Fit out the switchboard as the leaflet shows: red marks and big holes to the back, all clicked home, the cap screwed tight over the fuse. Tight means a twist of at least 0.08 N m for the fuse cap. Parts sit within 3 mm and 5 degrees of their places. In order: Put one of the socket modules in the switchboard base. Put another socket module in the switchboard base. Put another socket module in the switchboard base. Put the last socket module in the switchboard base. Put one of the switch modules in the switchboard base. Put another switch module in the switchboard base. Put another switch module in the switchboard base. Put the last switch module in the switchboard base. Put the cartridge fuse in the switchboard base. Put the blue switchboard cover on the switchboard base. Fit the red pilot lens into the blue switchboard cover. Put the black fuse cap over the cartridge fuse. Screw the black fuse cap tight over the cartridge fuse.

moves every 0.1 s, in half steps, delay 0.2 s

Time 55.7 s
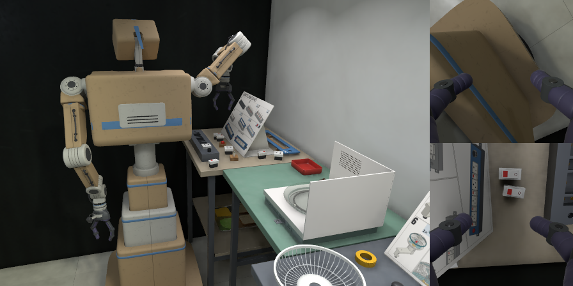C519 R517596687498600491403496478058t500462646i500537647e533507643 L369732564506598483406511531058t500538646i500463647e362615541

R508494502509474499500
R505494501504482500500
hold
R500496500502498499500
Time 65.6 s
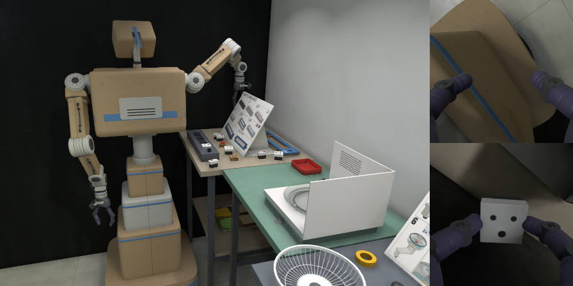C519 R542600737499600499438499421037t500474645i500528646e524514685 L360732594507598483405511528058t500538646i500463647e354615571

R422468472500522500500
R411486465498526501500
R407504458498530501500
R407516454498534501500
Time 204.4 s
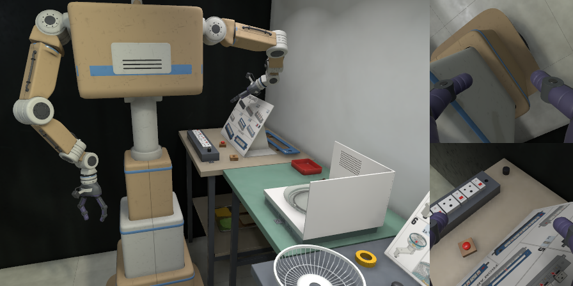C519 R538578668431559542552500585106t500438646i500561647e568505590 L383670513507598484405511528058t500538646i500463647e355556493

R569460514501526502500
R556472504503524501500
R545480496503522501500
R550484493503526501500
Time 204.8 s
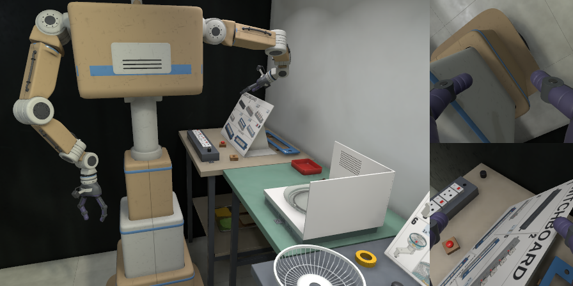C519 R552569674436557551563501578106t500438646i500561647e567503591 L383670513507598483405511528058t500538646i500463647e355556493

R561484489503532501500
R573488482501538502500
R582494474501540502500
R587500471503540501500
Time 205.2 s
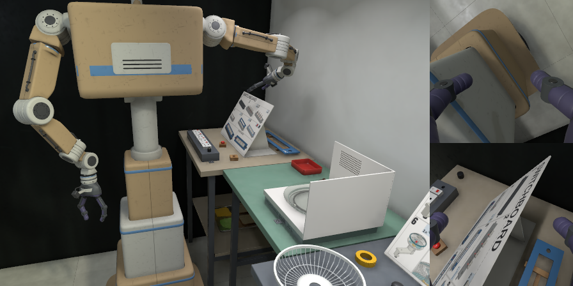C519 R564566673446556563576500564106t500438646i500561647e569508585 L383670513507598483405511528058t500538646i500463647e355556493

R591506469502540499500
R585508470502536499500
R564508478502526499500
R541504487502518499500
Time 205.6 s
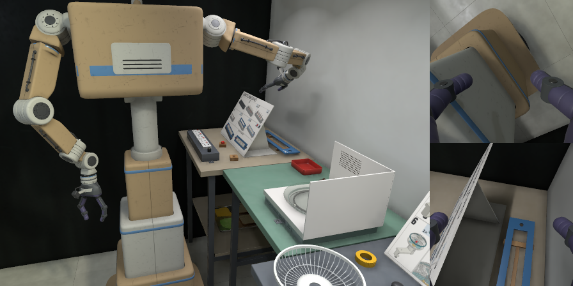C519 R583567668466555576592501540106t500438646i500561647e569514575 L383670513507598484405511528058t500538646i500463647e355556493

R517500494
R502498499500504500500
hold
hold
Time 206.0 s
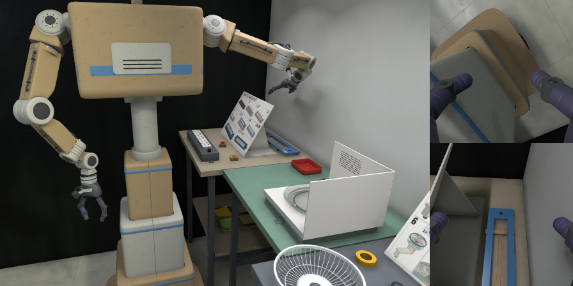C519 R594569664477554581596500527106t500438646i500561647e569516572 L383670513507598484405511528058t500538646i500463647e355556493

R497498499 L499500498
R497504499e498512508 L499508498e493510504
R497516499e497526511 L498520501e486524508
R497530499e497538511 L497530502e485536509
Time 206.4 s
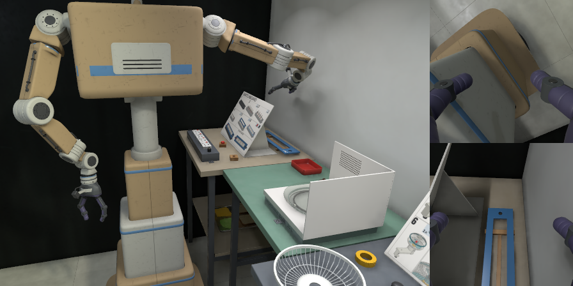C519 R594569665478554581596500526106t500438646i500561647e569516572 L383670513507598484405511528058t500538646i500463647e355556493

R497538499e497544511 L500540500e490542511
R496550498e496548512 L500552500e495550515
R497546499e497546511 L498550501e495548515
R497542499e498544508 L499546498e494546509
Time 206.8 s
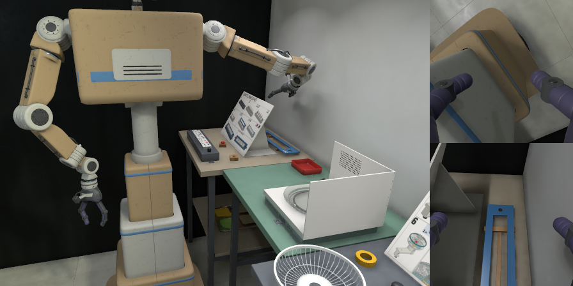C519 R594575665478554581596500526106t500438646i500561647e568524574 L383677513506598484405511528058t500538646i500463647e352563495

R497538499e499542505 L497540499e493542504
R496538498e499542505 L499540498e495542503
R496536498e500542504 L497540499e495542503
R497538499e500540504 L499540498e495544503
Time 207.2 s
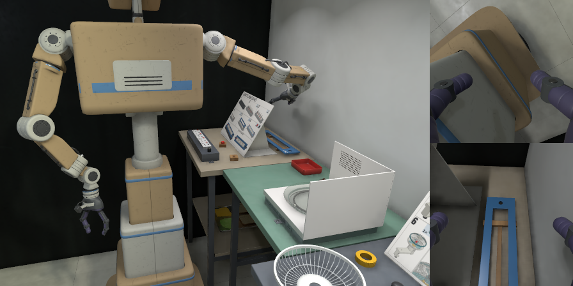C519 R594585665478554581596500527106t500438646i500561647e567534575 L383687513507598484405511528058t500538646i500463647e351573498

R497538499e500540507 L499540498e496544505
R497536499e499540505 L498538501e495542503
R497536499e500540504 L498538501e495542503
R496540498e499542505 L500542500e496544505
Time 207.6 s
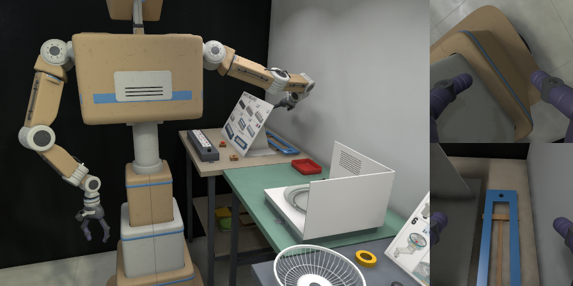C519 R594594665477554581596500527106t500438646i500561647e567543576 L383696513506598484405511528058t500538646i500463647e350582498

R496538498e499542505 L499540498e496544505
R496538498e500542504 L499540498e493542504
R497536499e500540504 L499538498e493542504
R497536499e499542505 L498540501e494544506
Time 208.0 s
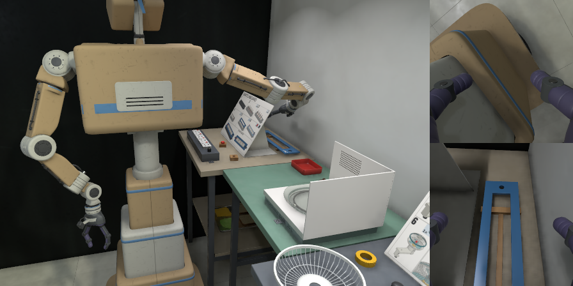C519 R594603665477554581596501527106t500438646i500561647e567552577 L383705513507598484405511528058t500538646i500463647e349591499

R497532499e500542504 L498536501e490542503
R497524499e501538502 L500526500e486536499
R497510499e501522502 L499512498e489522502
Re500506504
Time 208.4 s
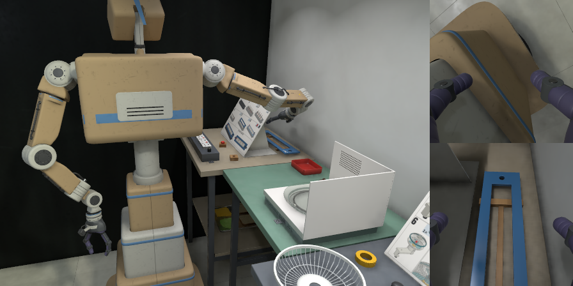C519 R594611665477554581596501527106t500438646i500561647e567561577 L383713513507598484405511528058t500538646i500463647e348600500

R496496498
hold
hold
R497500499
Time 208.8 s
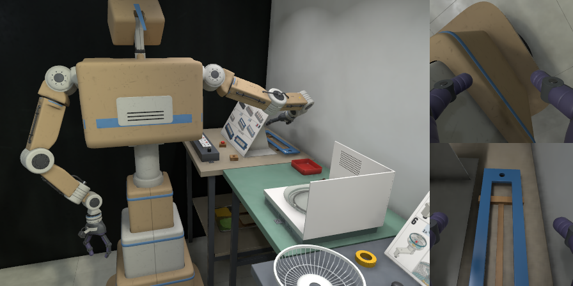C519 R594613665477554581596500527106t500438646i500561647e567564577 L383715513507598484405511528058t500538646i500463647e346602500

R497512499
R497528499
R497550502
R498564504
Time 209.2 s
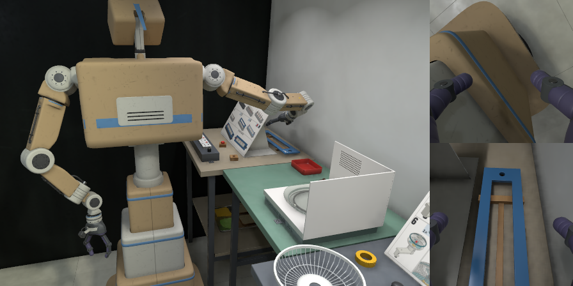C519 R594614665477554581596500527106t500438646i500561647e566564578 L383715513507598484405511528058t500538646i500463647e346602500

R499572503
R500572500
R499560498499500498500
R496548498499500498500
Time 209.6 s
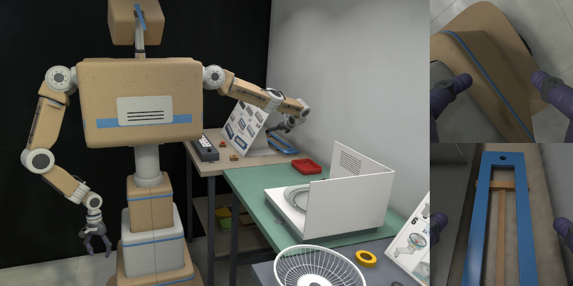C519 R593627666477554581596501527106t500438646i500561647e565564585 L383715513507598484405511528058t500538646i500463647e346602500

R499536498
R497522499
R497508499
hold
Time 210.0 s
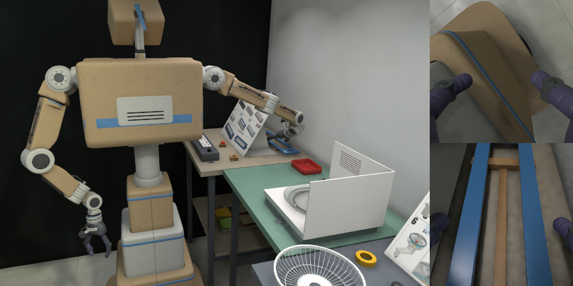C519 R594638665477554581596500527106t500438646i500561647e562568589 L383715513507598484405511528058t500538646i500463647e346602500

hold
hold
hold
hold
R497496495
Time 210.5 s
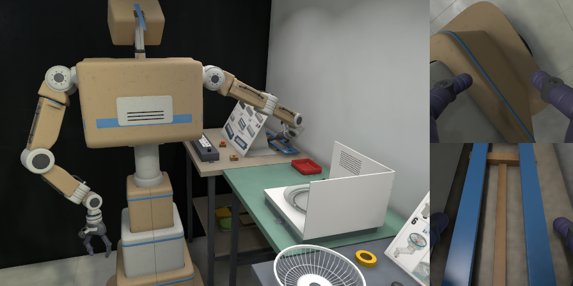C519 R594640666478555581596500527106t500438646i500561647e561569589 L383715513507598484405511528058t500538646i500463647e346602500

hold
R495494496
hold
hold
Rt500506500i500495500
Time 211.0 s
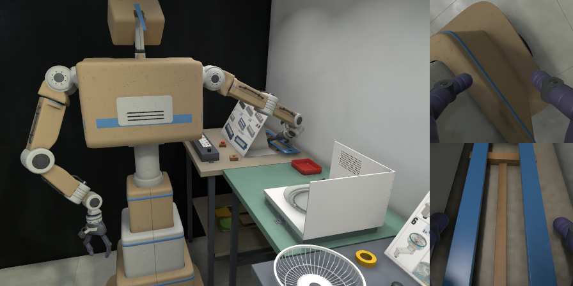C519 R593640665478555581596500527106t500438646i500561647e561569589 L383715513507598484405511528058t500538646i500463647e346602500

hold
Ri500495500
Ri500495500
Ri500495500
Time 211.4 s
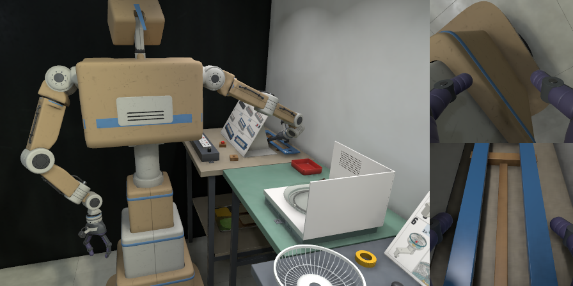C519 R593639665478555581596500527097t500444646i500557647e561569589 L383715513507598484405511528058t500538646i500463647e346602500

Rt500501500i500495500
Rt500503500i500495500
Rt500504500i500495500
Rt500504500i500495500
Rt500506500i500489500
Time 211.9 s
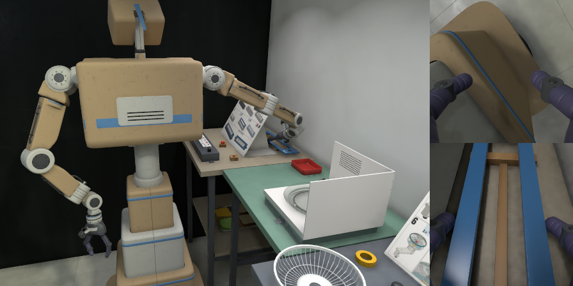C519 R593639665478555581596500527089t500446646i500551646e561569589 L383715513507598484405511528058t500538646i500463647e346602500

Rt500522499i500465496
Rt500538494i500445484
Rt500544491i500440479
R499488498t500547489i500439476
R499478498
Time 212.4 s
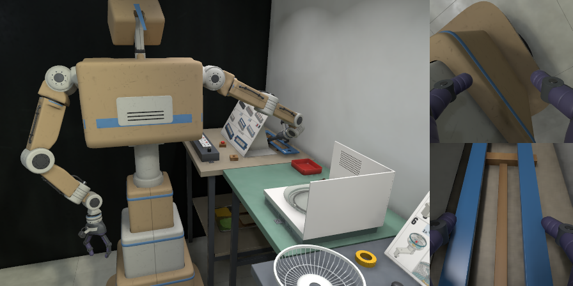C519 R593639665478555581596500527083t500448646i500547647e561569589 L383715513507598484405511528058t500538646i500463647e346602500

R499462498
R496448498
R495432499e516478481
R495426499
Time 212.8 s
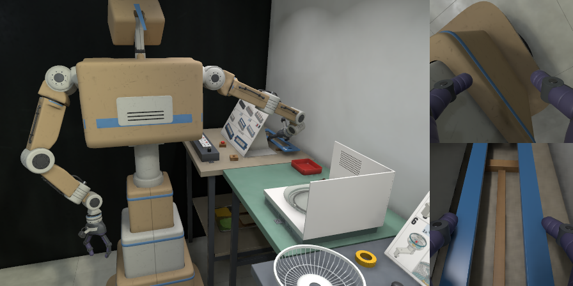C519 R594635665478555581596500526083t500449646i500548646e562567588 L383715513507598484405511528058t500538646i500463647e346602500

R493424497
R493424497
R495436496
R496450498
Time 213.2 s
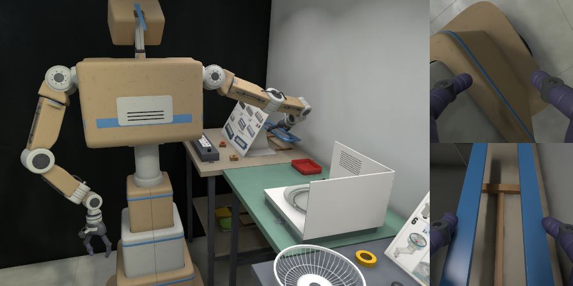C519 R594621665478555581596500526083t500449646i500548646e565564583 L383715513507598484405511528058t500538646i500463647e346602500

R496472500
R497488499
hold
hold
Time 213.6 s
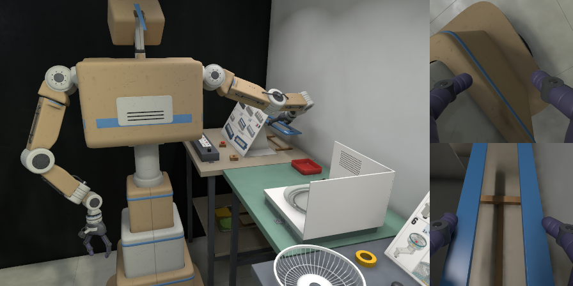C519 R593613665478555581596500527083t500449646i500548646e566564579 L383715513507598484405511528058t500538646i500463647e346602500

hold
R497490499e501492502 L498494501e498494504
R496478500e501480502 L498482501e497484507
R496466500e499468503 L500470500e497472507
R496456498e499460503 L499458498e496462505
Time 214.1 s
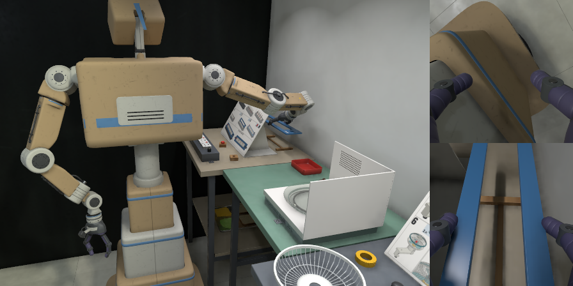C519 R594612665478555581596500527083t500449646i500548646e566564579 L383714513507598484405511528058t500538646i500463647e346602501

R498446497e501454502 L497448499e492454502
R496442498e502454499 L499444498e489452502
R496444498e500452500 L499448498e494454501
R496448498e501454502 L499452498e497456502
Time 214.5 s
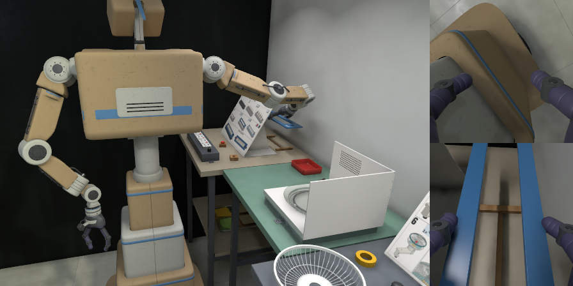C519 R594603665478555581596500527083t500449646i500548646e566556579 L383705513507598484405511528058t500538646i500463647e344594501

R497454499e499456503 L500458500e500460504
R497454499e499454503 L500458500e499458503
R496454498e501454502 L500456500e499458503
R496452498e501454502 L499456498e499458503
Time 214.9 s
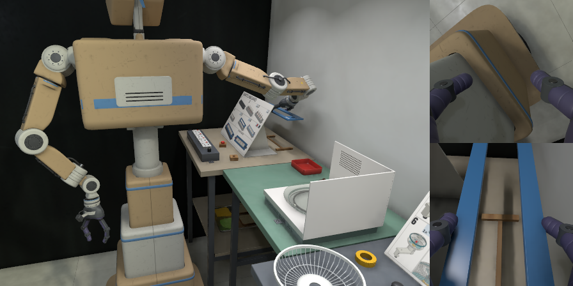C519 R593593665478555581596500527083t500449646i500548646e566547579 L383695513507598484405511528058t500538646i500463647e343585502

R496452498e499454503 L497456499e499456503
R497452499e499454503 L497454499e498456504
R497450499e501454502 L499452498e497456502
R496450498e501454502 L499454498e498458501
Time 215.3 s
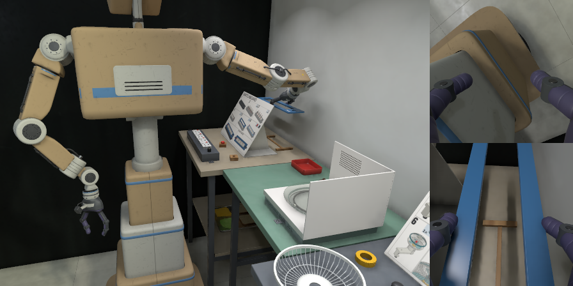C519 R593584665478555581596500527083t500449646i500548646e566538579 L383686513507598484405511528058t500538646i500463647e343576502

R496456498e499456503 L497458499e500460504
R496456498e499456503 L498458501e500458504
R496456498e500454504 L499460498e501458506
R496462498e500452507 L499466498e508462509
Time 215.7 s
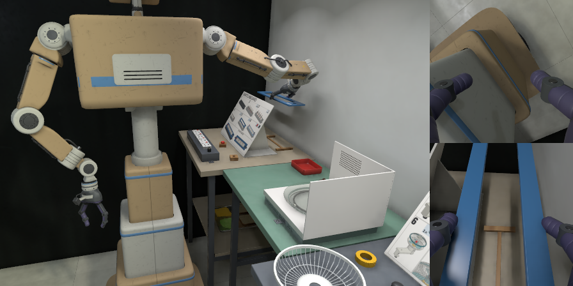C519 R593575665478555581596500527083t500449646i500548646e566529579 L383676513507598484405511528058t500538646i500463647e342566503

R496476498e500468507 L497480499e505476509
Re502488503
hold
hold
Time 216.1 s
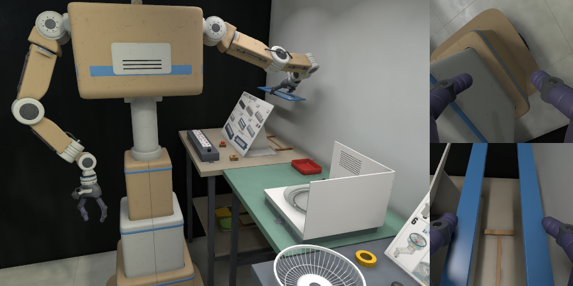C519 R593569665477555581596500527083t500449646i500548646e566520580 L383671513507598484405511528058t500538646i500463647e343559505

hold
hold
R485494509
R470492520e493524488
R446490535e488536479
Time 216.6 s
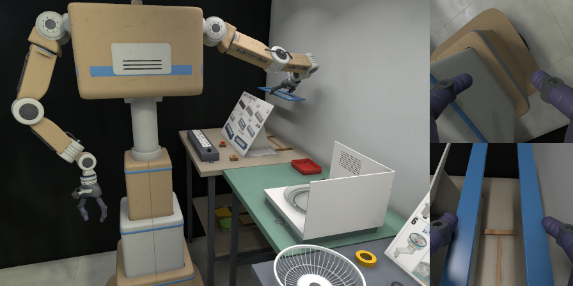C519 R593569665477555581596500527083t500449646i500548646e566520580 L383671513507598484405511528058t500538646i500463647e343559505

R426488544500502500500e478548483
R413484550502504499500
R410484548502508499500 L500498500
R406484542500512500500
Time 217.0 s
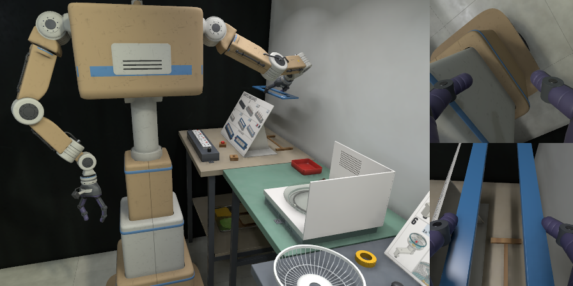C519 R584568672478555581597500526083t500449646i500548646e563528577 L383671513507598484405511528058t500538646i500463647e343559504

R404486535501514502500
R402486527503516501500
R399488522503518501500e437560508
R398492513502520499500
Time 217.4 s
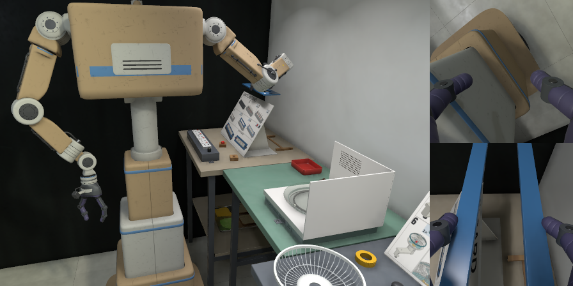C519 R565566682485555582598500518083t500449646i500548646e554540577 L383671513507598484405511528058t500538646i500463647e343559504

R396496506502520499500
R397500497501520502500
R399504488501520502500
R402512480502518499500
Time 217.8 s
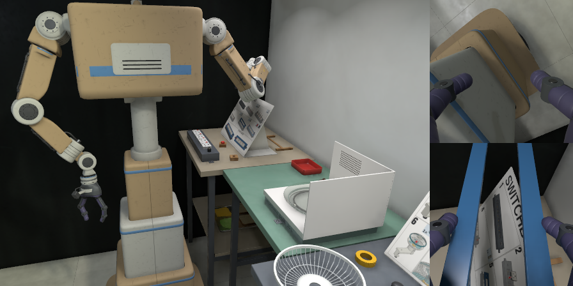C519 R544565685498555584600499503083t500449646i500548646e541552578 L383671513507598484405511528058t500538646i500463647e343559504

R407518474502514499500e432536453
R414524466503510501500e447526443
R422528460503508501500e441522445
R427538453e437518449
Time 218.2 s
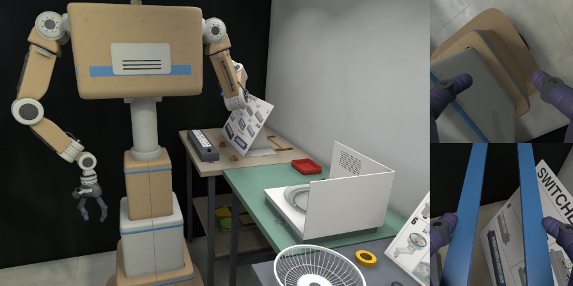C519 R524568682508555583600499490083t500449646i500548646e525561573 L383671513507598484405511528058t500538646i500463647e343559505

R432546450500502500500e446510453
R437554447499498498500e456504447
R445556447501494497500e468498442
R451562446502490499500e488492437
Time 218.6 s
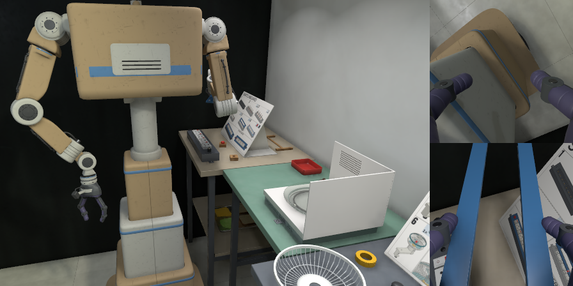C519 R508576673510555583599501488083t500449646i500548646e513565562 L383671513507598484405511528058t500538646i500463647e343559504

R453566445500488500500e505486439
R457570444500482500500
R462572446500478500500
R470576446500476500500
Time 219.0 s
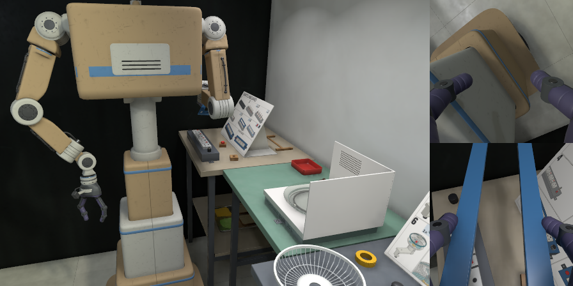C519 R497589662505555584600500494083t500449646i500548646e510564549 L383671513507598484405511528058t500538646i500463647e343559504

R473578448500474500500
R480582451500470500500
R486582457500470500500
R493572469498478501500
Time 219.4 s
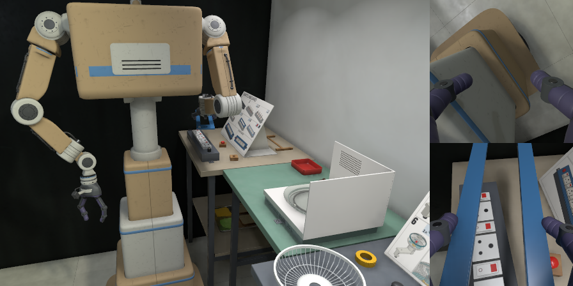C519 R489605651492554584600499510083t500449646i500548646e517559540 L383671513507598484405511528058t500538646i500463647e343559505

R498560480498486501500
R498540492
R499526498
R500512500
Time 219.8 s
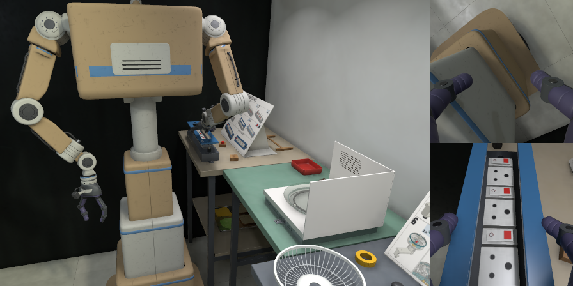C519 R487621644479554581597499526083t500449646i500548646e523558541 L383671513507598484405511528058t500538646i500463647e343559505

hold
hold
hold
hold
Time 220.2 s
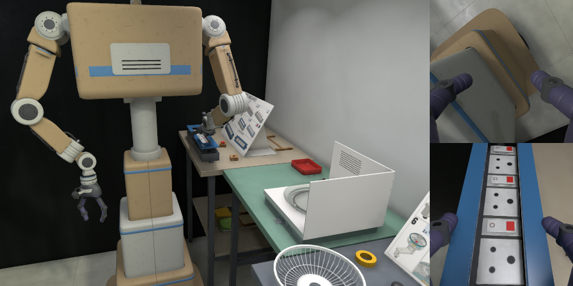C519 R487625644478555581596499527083t500449646i500548646e522559542 L383671513507598484405511528058t500538646i500463647e343559505

R501498502
R504498502
hold
hold
hold
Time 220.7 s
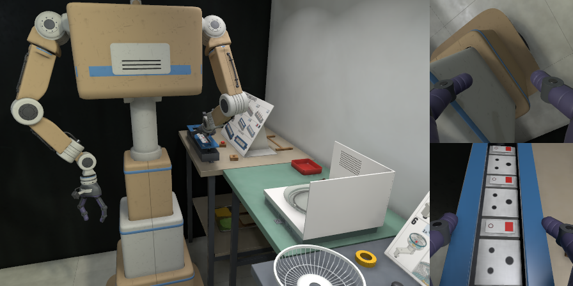C519 R487625644478555581596499526083t500449646i500548646e522559543 L383671513507598484405511528058t500538646i500463647e343559505

R500502500501500502500
R501504502499498503500
R501508502
R501510502
R498510501
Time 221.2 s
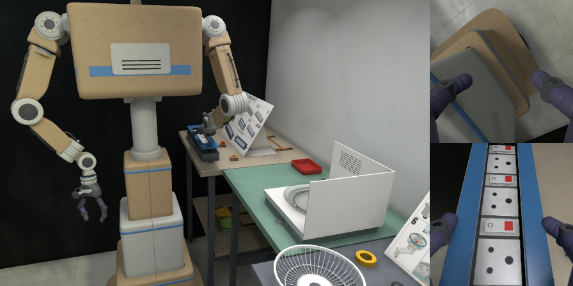C519 R487626644477554581596500527083t500449646i500548646e522559543 L383671513507598484405511528058t500538646i500463647e343559505

R498508501
R500506500
R499506498
R501508497
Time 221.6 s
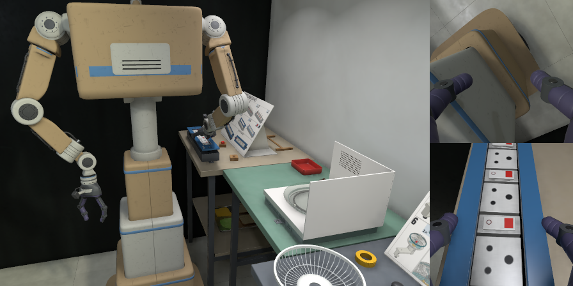C519 R487628645477555580596501527083t500449646i500548646e522559544 L383671513507598484405511528058t500538646i500463647e343559505

R500506500
R500506500
R500504500
R500502500
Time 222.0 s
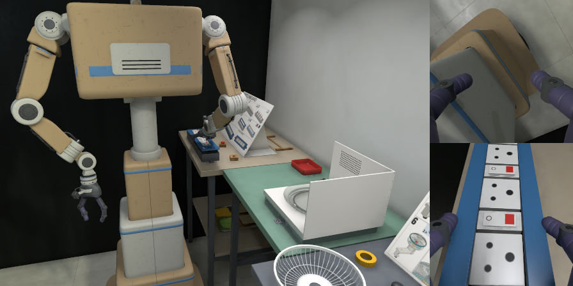C519 R487630644477555580596501527083t500449646i500548646e521560545 L383671513507598484405511528058t500538646i500463647e343559505

hold
hold
hold
R500502500
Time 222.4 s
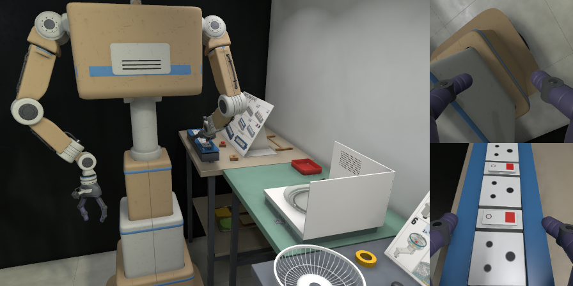C519 R487631645477555580596501527083t500449646i500548646e521560546 L383671513507598484405511528058t500538646i500463647e343559505

R500506500
R502510499
R502514499
R502518499
R502524499
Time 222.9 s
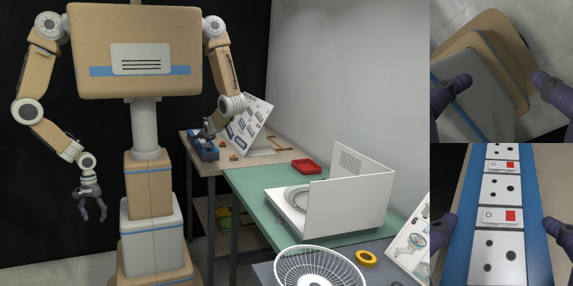C519 R487632645477554581596500527083t500449646i500548646e520560546 L383671513507598484405511528058t500538646i500463647e343559505

hold
R502520499
R502510499
R502500499
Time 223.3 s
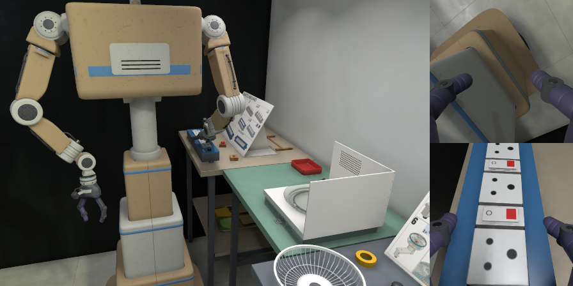C519 R487632644477553582596500527083t500449646i500548646e520561547 L383671512507598484405511528058t500538646i500463647e343559505

R503494501
R503490501
hold
hold
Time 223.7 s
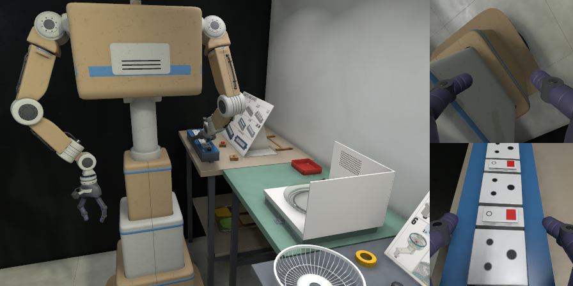C519 R487632644477555581596500527083t500449646i500548646e520560546 L383671513507598484405511528058t500538646i500463647e343559505

Rt500535495i500451487
Rt500512500i500482499
Rt500499500i500501500
Rt500497500i500503500
R500494500t500496500i500505500
Rt500493500i500510500
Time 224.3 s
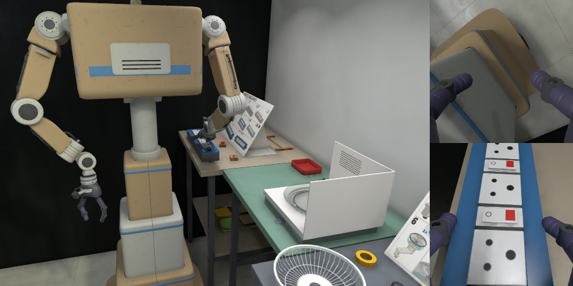C519 R487632644477555580596500527085t500447646i500548647e520560546 L383671513507598484405511528058t500538646i500463647e343559505

Ri500508500
Rt500498500i500505500
hold
hold
